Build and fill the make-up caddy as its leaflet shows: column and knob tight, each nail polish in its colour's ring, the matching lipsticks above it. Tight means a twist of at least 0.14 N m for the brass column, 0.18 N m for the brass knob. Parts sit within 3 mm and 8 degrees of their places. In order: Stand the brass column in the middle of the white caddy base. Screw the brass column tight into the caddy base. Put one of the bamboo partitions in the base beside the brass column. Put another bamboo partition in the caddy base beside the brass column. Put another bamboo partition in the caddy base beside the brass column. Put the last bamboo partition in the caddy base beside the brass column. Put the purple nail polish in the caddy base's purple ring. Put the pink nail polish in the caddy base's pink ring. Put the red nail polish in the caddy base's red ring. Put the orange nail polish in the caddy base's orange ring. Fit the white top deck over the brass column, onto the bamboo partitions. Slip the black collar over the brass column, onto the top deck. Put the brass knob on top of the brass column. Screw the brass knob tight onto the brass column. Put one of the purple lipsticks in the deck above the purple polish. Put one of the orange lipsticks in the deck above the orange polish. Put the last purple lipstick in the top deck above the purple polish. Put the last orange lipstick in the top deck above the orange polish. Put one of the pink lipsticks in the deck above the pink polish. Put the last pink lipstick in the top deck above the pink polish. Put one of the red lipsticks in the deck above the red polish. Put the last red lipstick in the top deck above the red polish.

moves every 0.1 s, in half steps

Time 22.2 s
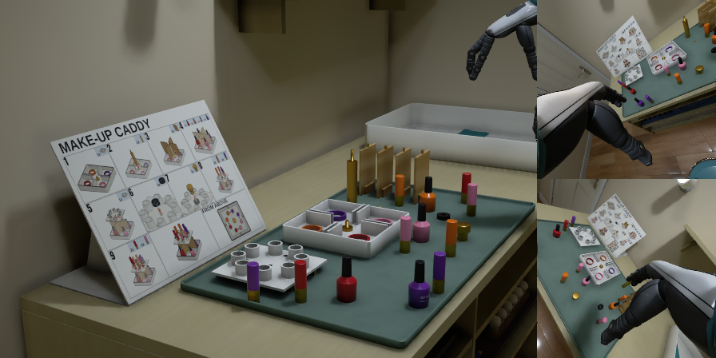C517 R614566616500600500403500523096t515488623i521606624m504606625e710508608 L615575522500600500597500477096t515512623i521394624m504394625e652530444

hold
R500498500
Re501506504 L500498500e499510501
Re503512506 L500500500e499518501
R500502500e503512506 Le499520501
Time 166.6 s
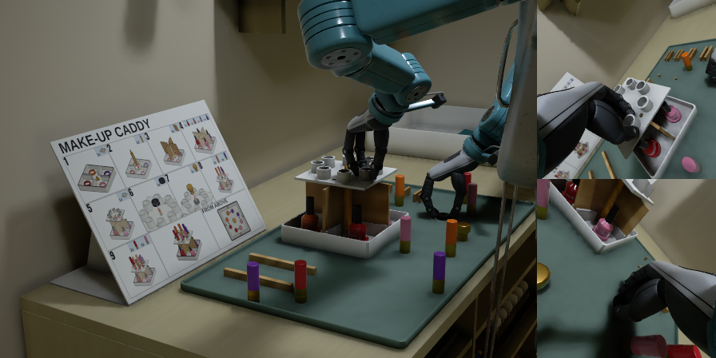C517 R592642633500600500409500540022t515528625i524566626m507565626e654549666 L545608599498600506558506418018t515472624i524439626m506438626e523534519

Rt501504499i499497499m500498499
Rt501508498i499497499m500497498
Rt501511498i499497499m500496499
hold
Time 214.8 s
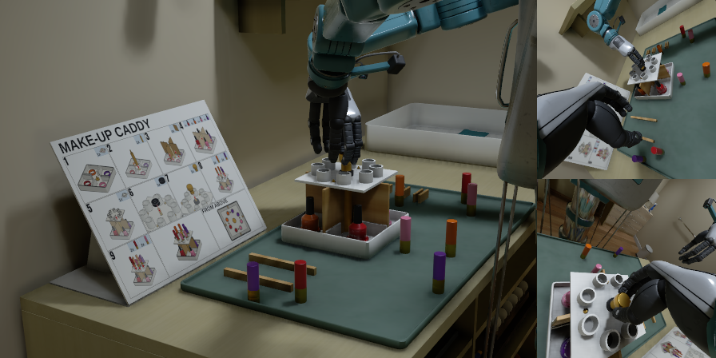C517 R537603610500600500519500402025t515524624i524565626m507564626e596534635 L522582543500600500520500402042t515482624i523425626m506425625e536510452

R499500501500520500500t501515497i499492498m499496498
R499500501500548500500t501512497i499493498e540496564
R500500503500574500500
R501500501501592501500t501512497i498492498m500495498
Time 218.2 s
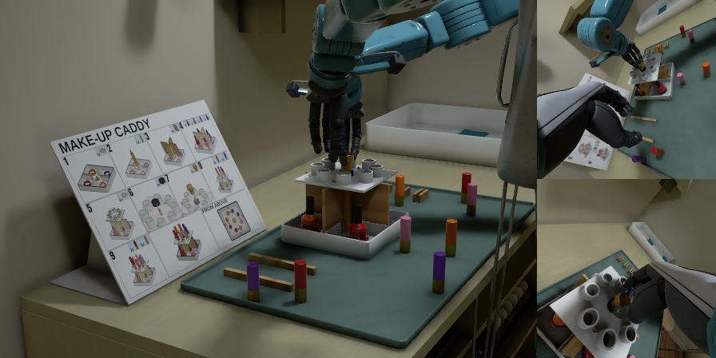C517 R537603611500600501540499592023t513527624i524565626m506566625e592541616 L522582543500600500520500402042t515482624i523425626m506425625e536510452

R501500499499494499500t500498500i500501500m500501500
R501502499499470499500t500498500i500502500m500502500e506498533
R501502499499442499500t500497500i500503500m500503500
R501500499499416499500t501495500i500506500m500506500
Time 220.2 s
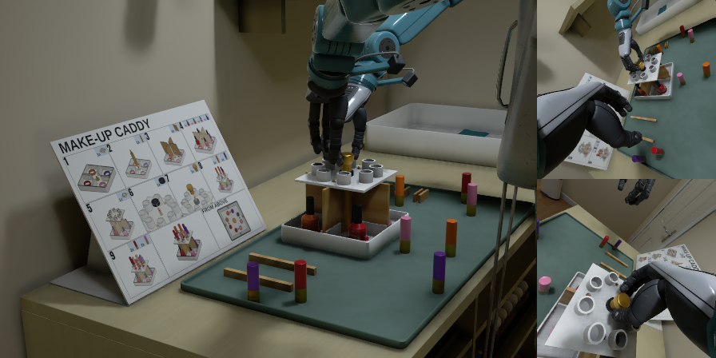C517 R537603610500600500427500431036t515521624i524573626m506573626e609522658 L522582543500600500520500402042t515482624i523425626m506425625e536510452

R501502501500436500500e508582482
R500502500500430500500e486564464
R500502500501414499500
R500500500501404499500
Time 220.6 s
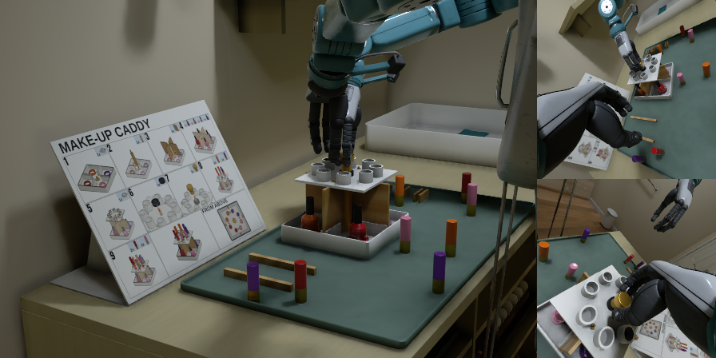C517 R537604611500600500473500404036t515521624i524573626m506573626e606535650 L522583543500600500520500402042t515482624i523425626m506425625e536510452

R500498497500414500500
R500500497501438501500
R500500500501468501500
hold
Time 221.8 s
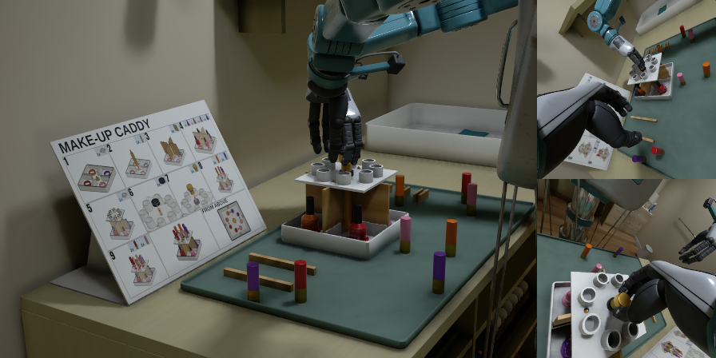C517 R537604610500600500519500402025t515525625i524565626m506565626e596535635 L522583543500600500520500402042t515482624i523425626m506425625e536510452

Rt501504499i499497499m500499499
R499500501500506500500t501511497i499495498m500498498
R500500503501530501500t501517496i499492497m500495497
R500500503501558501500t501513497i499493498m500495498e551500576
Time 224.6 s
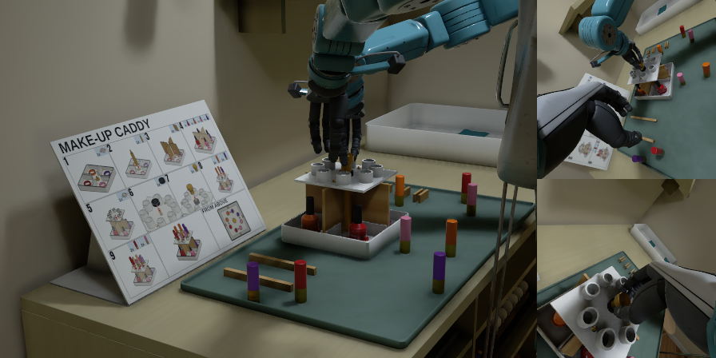C517 R537604611499600501539499592022t513527624i524564626m505564625e592541617 L522582543500600500520500402042t515482624i523425626m506425625e536510452

hold
hold
Rt503508499i499495499m500497499 L504514513506502500500t500495500i500505500m500504500
Rt501500500i500499500m500499500 L510532529514506501500e488516517
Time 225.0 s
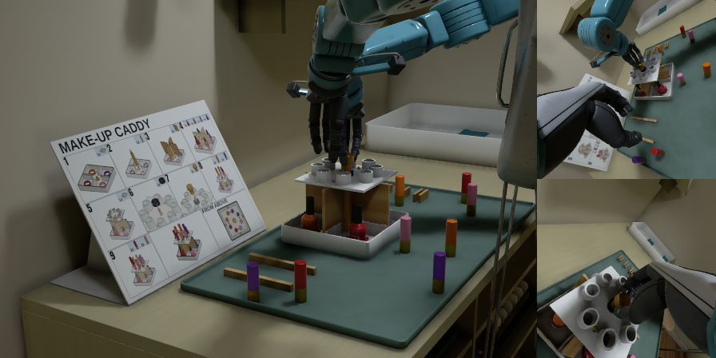C517 R537604611499600501540499592022t514527624i524564626m505564625e591541616 L523583544500600502519502402040t515481624i523425626m506426625e535510452

Rt500499500i500501500m500501500 L518554549524508502500t501497500i500502500m500501500
R500500497499498499500t500498500i500502500m500502500 L524570565531510501500t501492498i500504499m500503499
Rt500498500i500502500m500502500 L529568566531512501500t500499500i500502500m500501500
Rt500497500i500502500m500502500 L529562561530512503500t500494499i500505499m500503500
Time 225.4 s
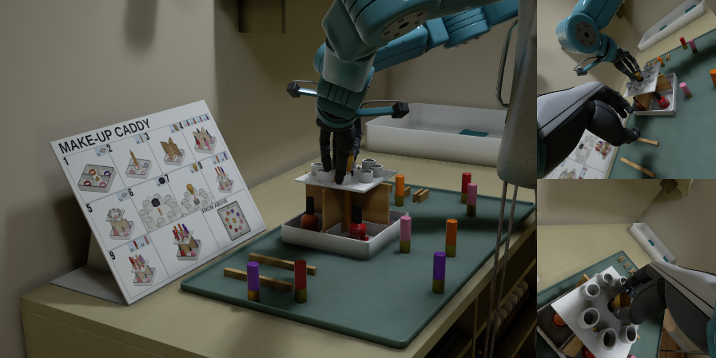C517 R537604611499600501539500592027t513525624i524567626m505567626e591540617 L527597557499598521512521403029t516474623i523431625m506429624e530520460

R501502499499494499500t501495500i500507499m500506499 L526558555530510503500t500503501i500499500m500500501
R501502499499474499500t501497500i500506499m501507499 L525560553530508503500
R503500500500456497500t501498500m501505499 L523560555528508504500
R501500501501438499500t501500500i500501500m501501500 L519554550525506504500t500502500
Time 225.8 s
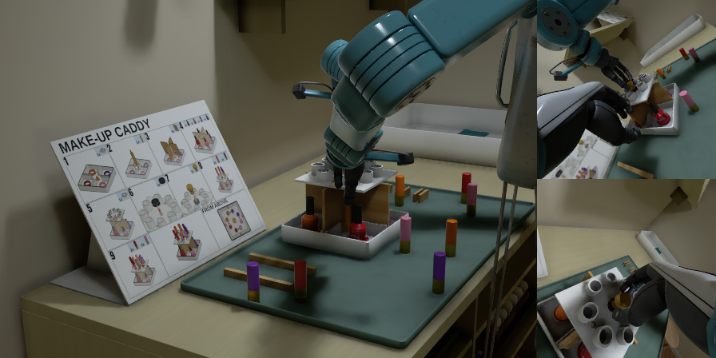C517 R537604610499600501527500596036t514522624i524572625m506573625e593541621 L532608568500592539505538408030t515476624i523430625m506430625e534541465

R501500501500414500500 L515544540520504504500
R500500500499398499500 L510530526514502503500
R500500500499394499500
R500500500499394499500 L500502503
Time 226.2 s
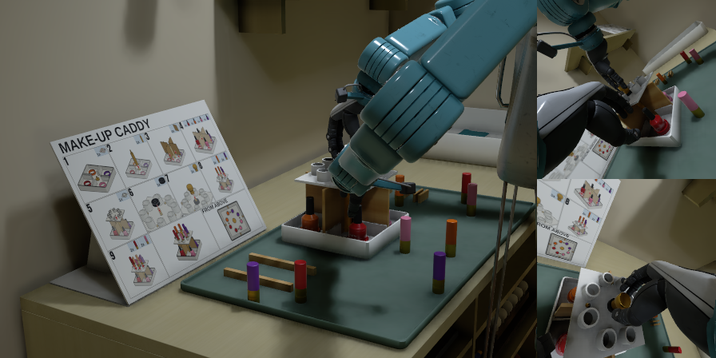C517 R537604610500600501462499592036t515522624i524573626m507573625e599539638 L535616576499587550501550413032t515477624i523430625m506430625e540553468

R501500499499394499500
R500500500499394499500e547464574
R500500500499392499500
R500500500497392500500e535452552
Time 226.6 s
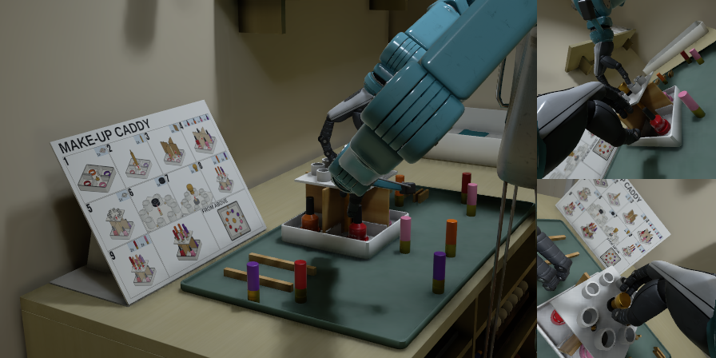C517 R538604610501600501404500527036t515522624i524573626m507573625e609532654 L535616576499586550501550414032t515477624i523430625m506430625e540553468

R500500500497392500500
R499498501497406500500e497432514
R496498501497430500500
R494496503499452501500
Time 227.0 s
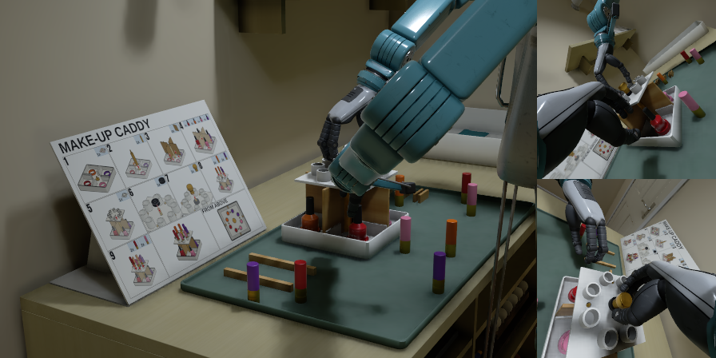C517 R538604610500600501409501460036t515522624i524573626m507573625e609518658 L535615576499587550501550414032t515477624i523430625m506430625e540553468

R494496503499476501500
hold
hold
R500500500500500500500
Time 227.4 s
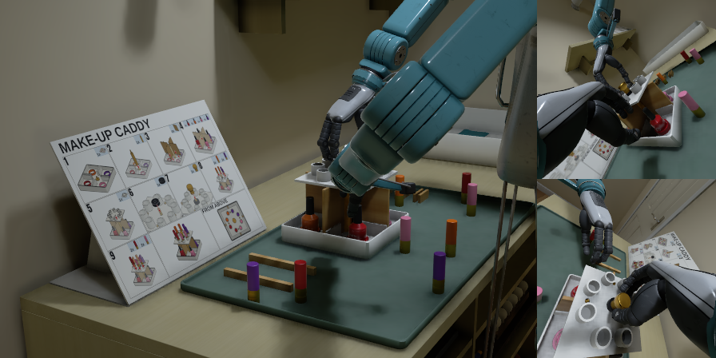C517 R538604610500600500413500450036t515522624i524573626m507573625e607514656 L535616576499587550501550414032t515477624i523430625m506430625e540553468

hold
hold
R499500501t500504500i500495500m500497500 L503500503
R500500503t500505500i500494500m500495500 L505500506
Ri500494500e504510504 L507500507
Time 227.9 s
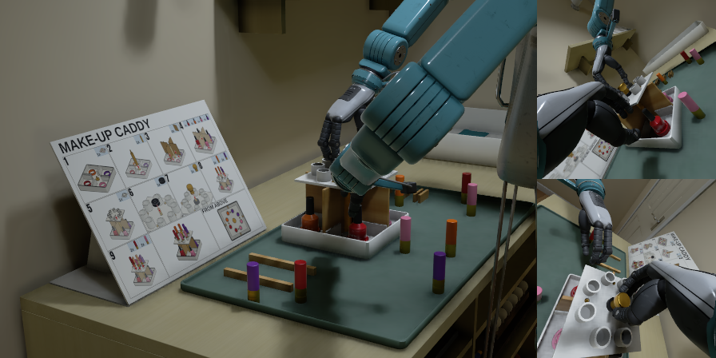C517 R537604611500600500413500450030t515524624i524569626m506570625e607514656 L536616577499587550501550413032t515477624i523430625m506430625e540553469

R499500501500502500500t500504500i500494500m500495500 L505500509
Rt500499500i500494500m500495500 L504500507
R500500500i500499500 L503500503
Rm500495500 L501500501
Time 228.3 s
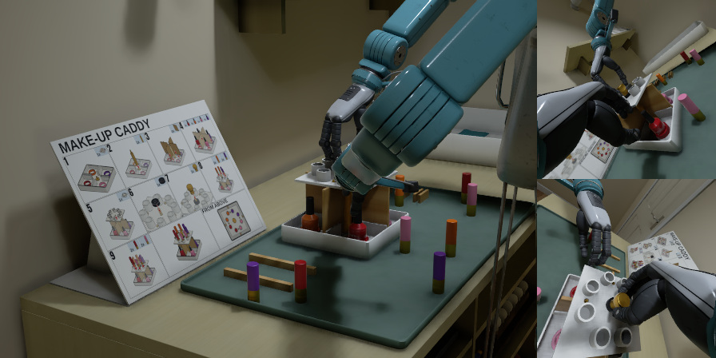C517 R537604611500600500413500451025t515524624i525565626m506565625e608516657 L537616578499587550501550413032t515477624i523430625m506430625e540554469

R501500501500502500500t500502500i499497499m499500500
Rt501512497i499491498m500496498 L501500501
R500502500500504500500t502520494i498487496m500492496
R501502499501514499500t502523493i498486496m500489496
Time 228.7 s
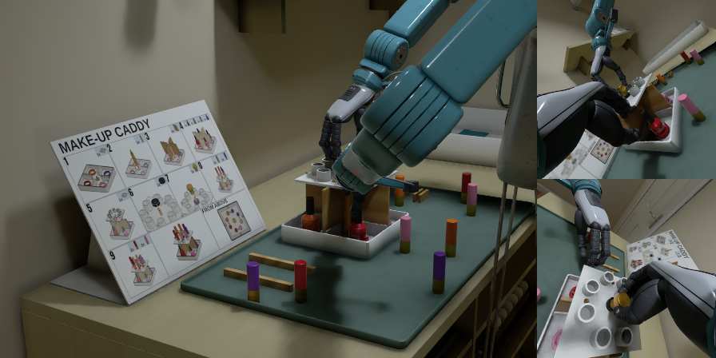C517 R537604611500600500412500453021t515527624i525563626m507563625e608516657 L537616578499587550501550414032t515477624i523430625m506430625e540555469

R501500499501528499500
R501500501500542500500t503522493i497486496m499490496
R501502501499550501500t505525492i497485495m499488495
R501502501500554500500t505527490i497484494 L500500500
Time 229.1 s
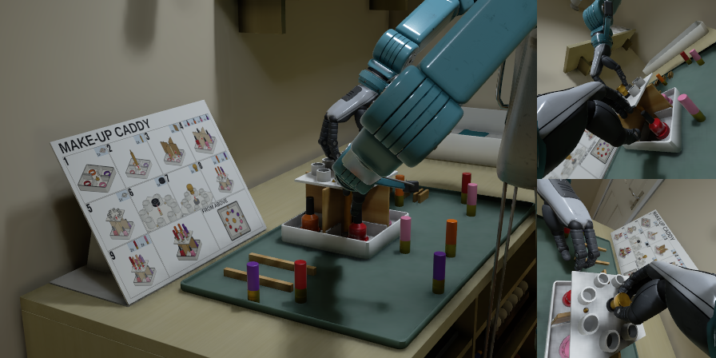C517 R537604611500600500401500483021t513527624i525563626m506563625e611524659 L537616578499586550501550414032t515477624i523430625m506430625e540555469

R501500501500554500500
R500500500500544500500
R500500500500532500500
R500500500501518501500
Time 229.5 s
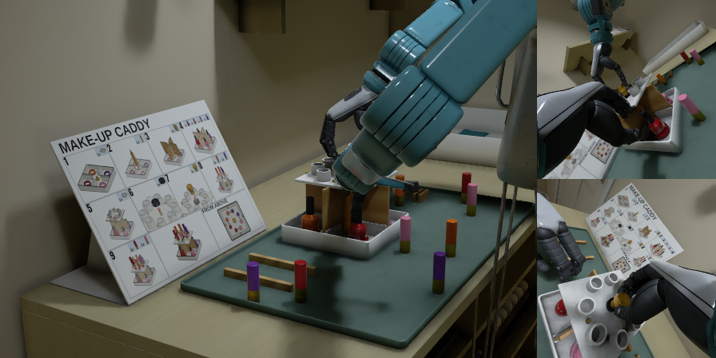C517 R537604611500600500401500513020t513528624i525562626m506563625e611531657 L537616578499587550501550414032t515477624i523430625m506430625e540555470

hold
Rt506527491
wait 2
Rt503514497i498492498m500494498
Rt499500500i500499500m500499500
Rt500499500i500501500m500501500
Rt500499500i500502500m500502500
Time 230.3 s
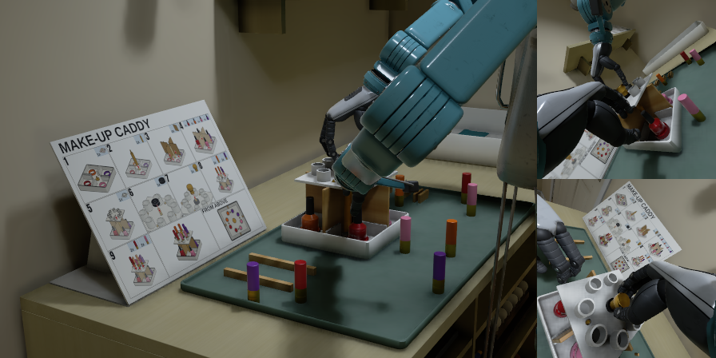C517 R537604611499600501401499513024t513525624i526564626m506565625e611531657 L537616578499587550501550414032t515477624i523430625m506430625e540555470

R501502501499498499500t500499499i500502499m500502499
Rt500498500i500503500m500503500
R500500500t501494500i500509500m500508500
R500500500500496500500t502496500i499509499m500506500e497490500
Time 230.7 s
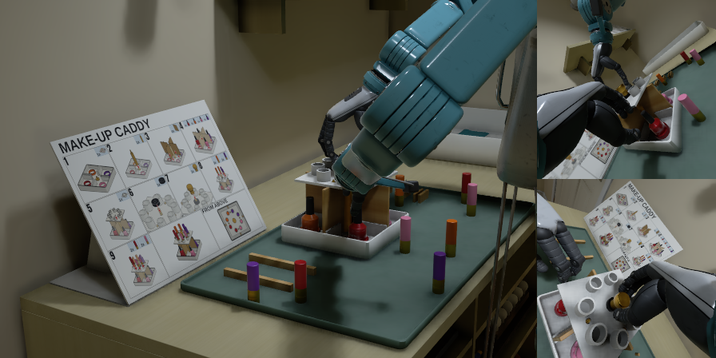C517 R537604611500600500401500512033t513522624i525570626m506570625e611531657 L537616578499587550501550413032t515477624i523430625m506430625e540555470

R500500500500478500500t502498500i499505499m500504500
R500500500500458500500i499501500
R501500499501438499500
R501500499500428500500e488444505
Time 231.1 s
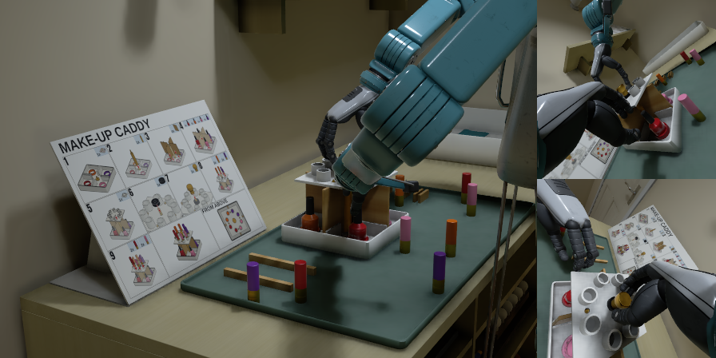C517 R538604611500600501403501476037t515521624i524573625m506572625e612526659 L537616578499587550501550414032t515477624i523430625m506430625e540554470

R499498501500438500500
R497498503500454500500e479454489
R497498500499474501500
hold
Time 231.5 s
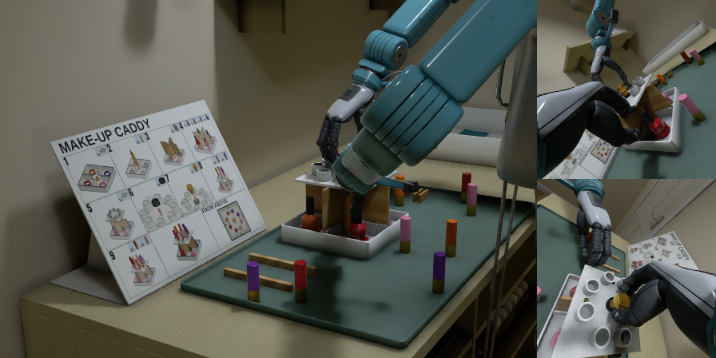C517 R537604611499600500414499450037t515521624i524573626m506572625e608517657 L537616578499586550501550414032t515477624i523430625m506430625e540554470

hold
hold
Rt500502500i499497500m500498500
Rt500504500i499494500m500495500
Rt500504500
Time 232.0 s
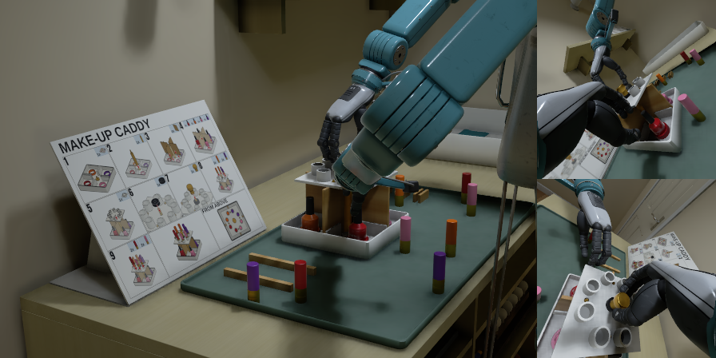C517 R537604611499600500413500450031t515523624i523569626m506569625e608517657 L537616578499587550501550414032t515477624i523430625m506430625e540554470

Rt500504500i500494500m500495500
R500500500500502497500t500503500i500495500m500495500
Rt500503500i500494500
R500500500500502500500t500498500i500500499m500495500
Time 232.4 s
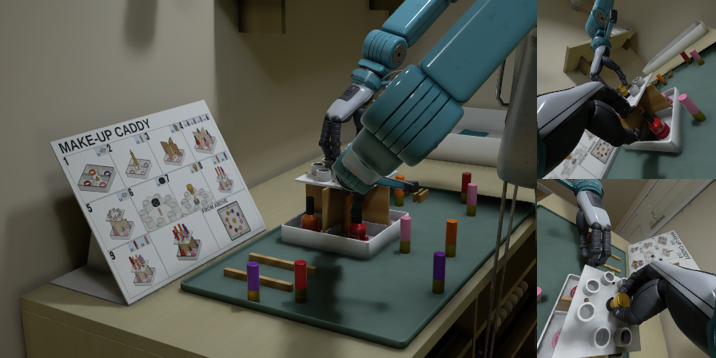C517 R537604611500600500413500451025t515525624i524565626m506564625e608516657 L537616578499586550501550414032t515477624i523430625m506430625e540554470

Rt501504499i500496499m500498499
Rt502516496i499492497m500494497
R503502500500504500500t503525492i498487496m499490495
R503500500500516500500t502520495i498489497m499492497
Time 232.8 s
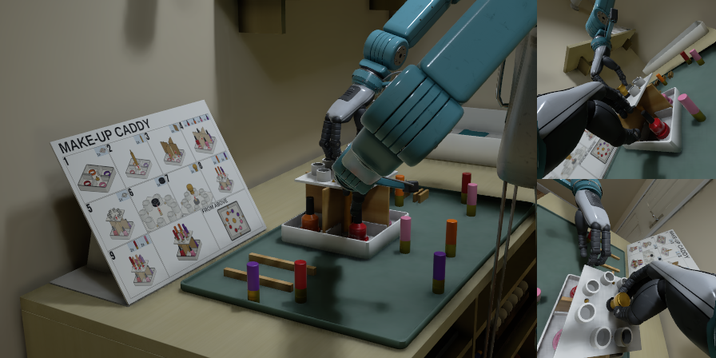C517 R537604611500600500412500453021t514527624i524564625m506564625e608517658 L537616578499587550501550414032t515477624i523430625m506430625e540554470

R501500499500528500500m499492497
R500500500500540500500t503521494i498488496m500490496
R501500501500550500500t505524492i498487496m500488495
R501502501500554500500t505527490i498485495m500487494
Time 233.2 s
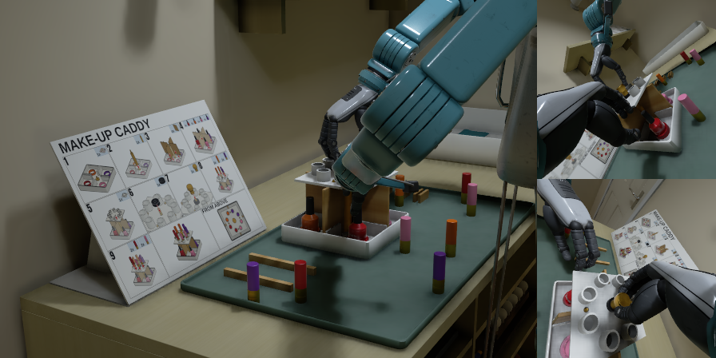C517 R537604611500600500401500483021t513528624i524563625m506564625e612525659 L537616578499587550501550414032t515477624i523430625m506430625e540554470

R500500503501554501500e499532490
R500500500501544501500t506526491
R500500500500534500500
R500500503500518500500
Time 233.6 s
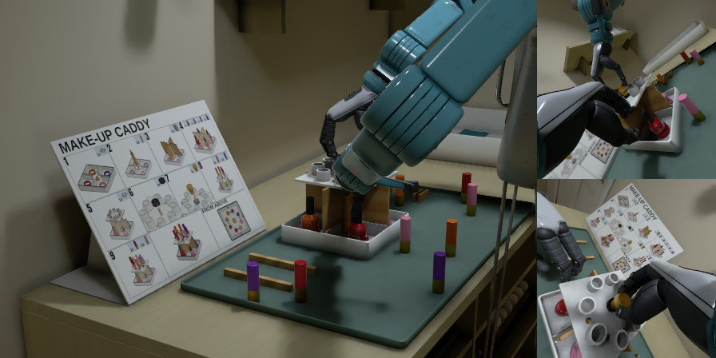C517 R537604611500600500401500513020t510528624i525562625m507564625e611530657 L537616578499587550501550414032t515477624i523430625m506430625e540554470

R501500501500506500500t510526491
hold
hold
Rt511526490m499486494
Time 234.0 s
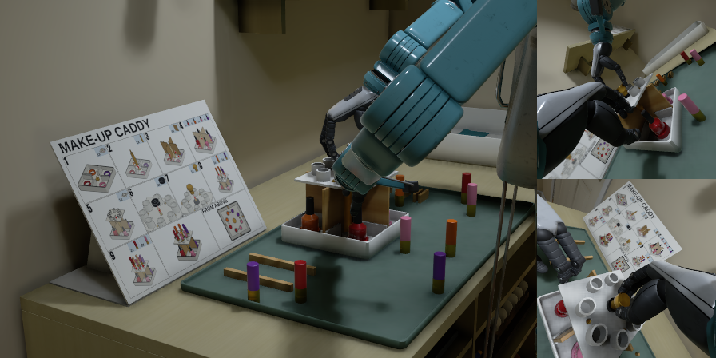C517 R537604611500600500401500513020t510528624i525562625m507564625e611531657 L537616578499586550501550414032t515477624i523430625m506430625e540554470

hold
Rt512526490
hold
Rt509520494i497489497m499489496 Li501500500
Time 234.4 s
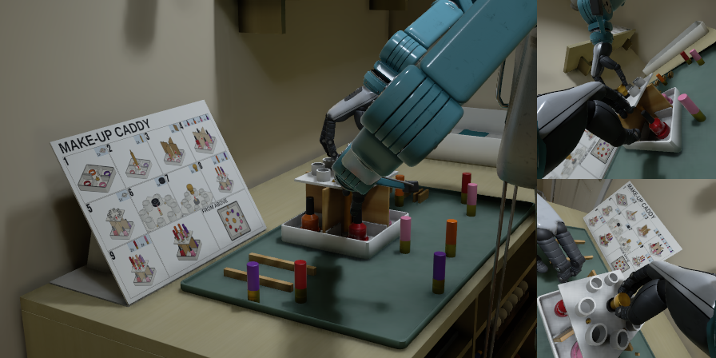C517 R537604611500600500401500513020t512528623i525563625m507564625e611531657 L537616578499586550501550414032t515477624i523430625m506430625e540554470

Rt503507499i499496499m499496499
Rt499500500i500501500m500501500
Rt500499500m500501500
R500502500500500500500t500499500i500502500m500502500
Rt500498500i500502500m500502500
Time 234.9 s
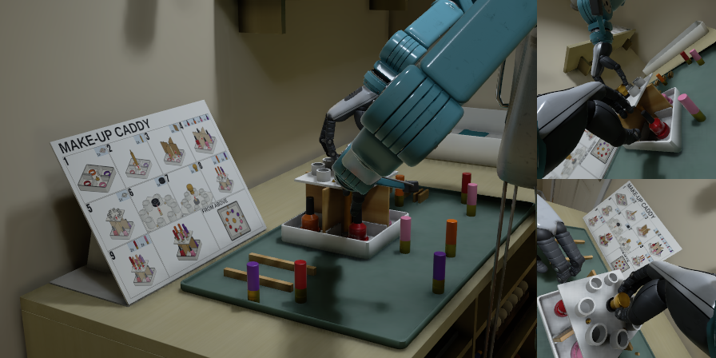C517 R537604611500600500401500513024t511526624i525565626m507566625e611531657 L537616578499586550501550414032t515477624i524430625m506430625e540554470

R500500500500498500500t501495500i500507500m500506500
Rt503494500i499508500m500506500 Li499499500
R500500500500496500500t503496501i499506500 Li499499501
R500500500500478500500t503499501i499502500
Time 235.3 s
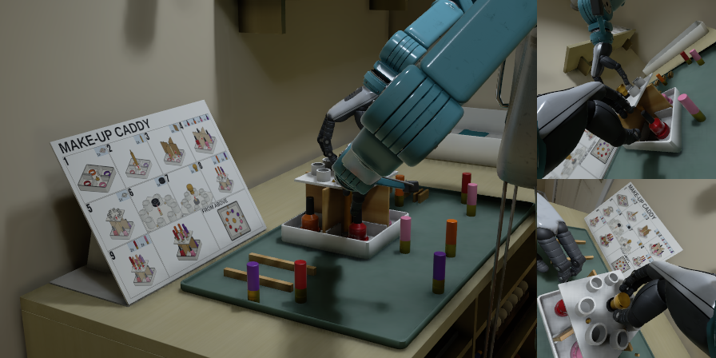C517 R537604611500600500401500511037t513521624i525573626m507572625e611531657 L537616578499586550501550414032t515477624i524430625m506430625e540554470

R500500500501458499500
R500500500501438499500e497456511
R500500500499428499500 Li501499500
R499498501497438500500
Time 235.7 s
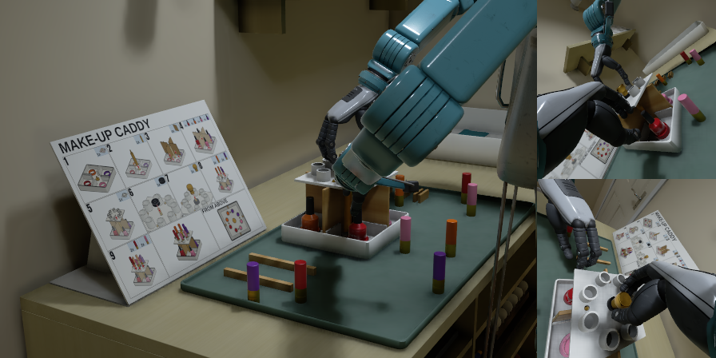C517 R538604611501600501405501470037t514521625i524573626m507572625e611522659 L537616578499586550501550414032t515477624i523430626m506430625e540554470

R499498501499454501500 Li501499499
R499498501500474500500
hold
hold
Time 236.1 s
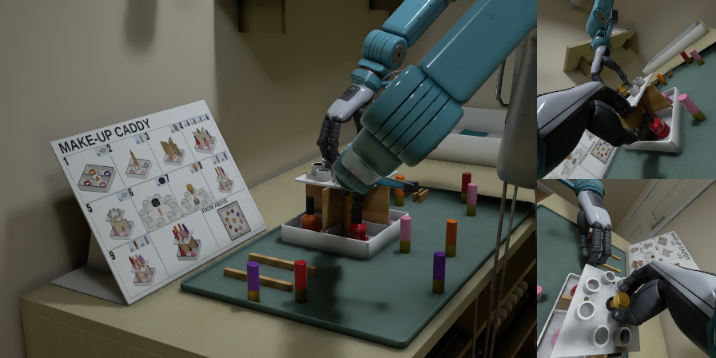C517 R537604611500600500414500450036t515521625i524573626m507572625e608516657 L537616578499587550501550414032t515477624i524430625m506430625e540554470

hold
Rt501505500i499496500m500497500
Rt501507500i499494500m500495500
Rt500507500i500494500m500495500 Li500499501
R501500499499502501500t500506500i500494500m500495500
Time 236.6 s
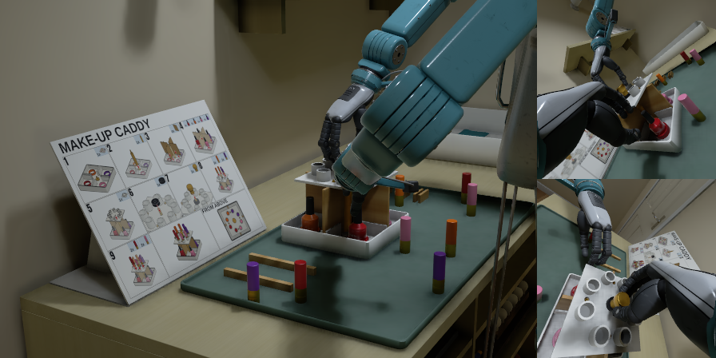C517 R537604611500600500413501450027t515526625i524567626m507568625e608516657 L537616578499587550501550414032t515477624i524430625m506430625e540554470

Rt500501500i500494500m500495500
Ri500498499m500495500
Rt501508498i500496499m499498499
R500500500501502499500t502520494i499491497m499494497
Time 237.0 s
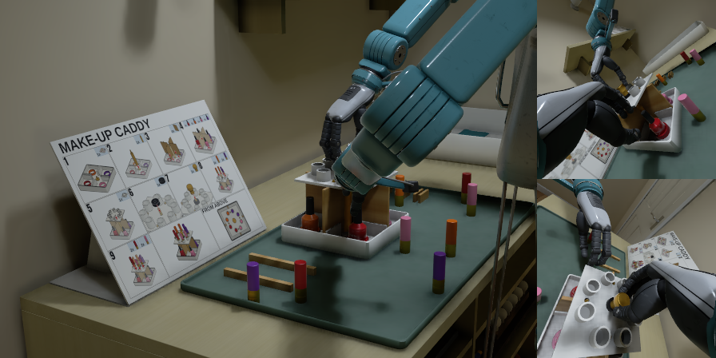C517 R537604611500600500413500451023t515527625i524565626m506565626e608516658 L537616578499586550501550414032t515477624i524430626m506430625e540554469

Rt503529490i498486496m499490495
R500500500500504500500t504531489i497485495m499488495
R500500500500514500500t504530489i497485495m500488495 Li500498500
R500500500500528500500
